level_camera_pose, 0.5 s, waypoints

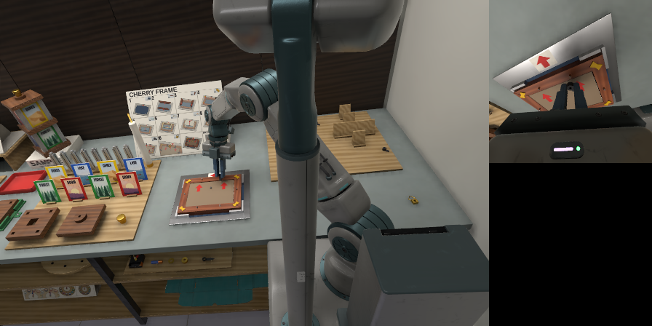R -181 707 821, -11 96 -27, 93 0 -36, 12. Base. Camera 768, -8 63 77, 99 13 0
R455677455489596473593500464012 B500500500

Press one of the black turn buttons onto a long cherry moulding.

R456678458489596473593500463000
